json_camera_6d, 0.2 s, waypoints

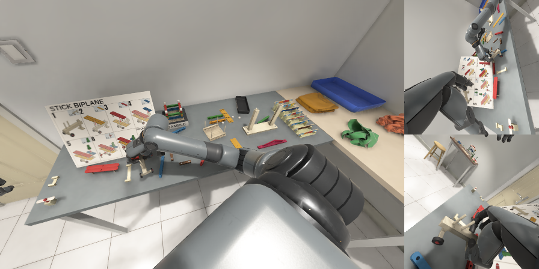R -272 112 604, -10 57 82, -96 17 -23, 3, tips 17 31 107, 25 58 109, 6 45 64, -13 42 57. L -503 163 289, -38 27 88, -54 71 -45, 96, tips 17 13 122, 29 -106 123, 6 -107 125, -18 -107 121. Base. Camera 609, 0 -66 -75
{"right": {"position": [-0.272, 0.112, 0.604], "rotation": [0.271, 0.805, -0.528, -0.958, 0.170, -0.232], "gripper": 0.003, "thumb": [0.017, 0.031, 0.107], "index": [0.025, 0.058, 0.109], "middle": [0.006, 0.045, 0.064], "ring": [-0.013, 0.042, 0.057]}, "left": {"position": [-0.503, 0.163, 0.289], "rotation": [0.747, 0.653, 0.126, -0.545, 0.709, -0.449], "gripper": 0.096, "thumb": [0.017, 0.013, 0.122], "index": [0.029, -0.106, 0.123], "middle": [0.006, -0.107, 0.125], "ring": [-0.018, -0.107, 0.121]}, "base": [0.000, 0.000, 0.000]}

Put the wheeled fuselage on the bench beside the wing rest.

{"right": {"position": [-0.279, 0.135, 0.616], "rotation": [0.309, 0.803, -0.509, -0.944, 0.193, -0.269], "gripper": 0.000, "thumb": [0.019, 0.041, 0.103], "index": [0.024, 0.048, 0.104], "middle": [0.006, 0.045, 0.064], "ring": [-0.013, 0.042, 0.057]}, "left": {"position": [-0.503, 0.163, 0.289], "rotation": [0.744, 0.655, 0.134, -0.545, 0.710, -0.446], "gripper": 0.096, "thumb": [0.017, 0.013, 0.122], "index": [0.029, -0.106, 0.124], "middle": [0.006, -0.107, 0.125], "ring": [-0.018, -0.107, 0.121]}, "base": [0.000, 0.000, -0.001]}
